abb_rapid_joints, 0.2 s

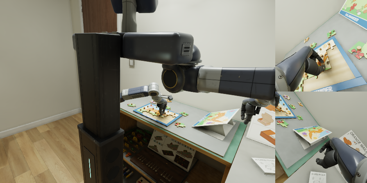R joints 101 98 -99 103 118 -45 -35, 403 -410 190, 3 2 -100, 91 42 4, 12, tips 15 28 125, 15 66 126, 6 44 74, -10 40 66, -21 39 60. L joints 35 27 -90 110 -8 -92 63, 418 46 46, 4 1 -100, -99 -10 -4, 1, tips 15 -34 124, 16 -55 125, 7 -45 63, -10 -43 56, -22 -42 51. Torso joints 635. Base. Camera -398 -443 518, 71 63 -32, 68 -74 4
T_ROB_R: MoveAbsJ [101.0,98.2,-99.1,102.8,117.8,-44.9,-35.1], vmax, fine, tool0;
T_ROB_R: g_MoveTo 12.3;
T_ROB_R: Set_thumb [14.8,27.5,124.6];
T_ROB_R: Set_index [15.4,65.8,125.6];
T_ROB_R: Set_middle [6.4,43.8,74.4];
T_ROB_R: Set_ring [-9.6,40.4,65.8];
T_ROB_R: Set_little [-21.3,38.7,59.6];
T_ROB_L: MoveAbsJ [35.0,27.0,-89.5,110.3,-8.2,-92.1,63.4], vmax, fine, tool0;
T_ROB_L: g_MoveTo 0.7;
T_ROB_L: Set_thumb [14.8,-34.5,123.9];
T_ROB_L: Set_index [16.1,-55.3,125.4];
T_ROB_L: Set_middle [6.8,-45.1,62.5];
T_ROB_L: Set_ring [-10.1,-42.9,55.9];
T_ROB_L: Set_little [-21.8,-41.6,51.2];
Set_torso [634.7];
Set_base [0.0,0.0,0.0];

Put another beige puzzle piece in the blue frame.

T_ROB_R: g_MoveTo 11.8;
T_ROB_R: Set_thumb [14.9,26.8,124.6];
T_ROB_R: Set_index [15.3,65.6,125.5];
T_ROB_R: Set_middle [6.1,43.0,73.9];
T_ROB_R: Set_ring [-9.6,40.4,65.1];
T_ROB_R: Set_little [-21.0,38.8,59.1];
T_ROB_L: MoveAbsJ [36.2,26.4,-90.8,109.9,-8.9,-91.0,63.5], vmax, fine, tool0;
T_ROB_L: g_MoveTo 0.0;
T_ROB_L: Set_thumb [16.2,-50.7,118.6];
T_ROB_L: Set_index [19.0,-39.2,118.8];
T_ROB_L: Set_middle [6.8,-45.3,63.2];
T_ROB_L: Set_ring [-10.4,-42.4,56.1];
T_ROB_L: Set_little [-21.1,-40.7,52.0];
Set_base [0.0,0.1,0.0];
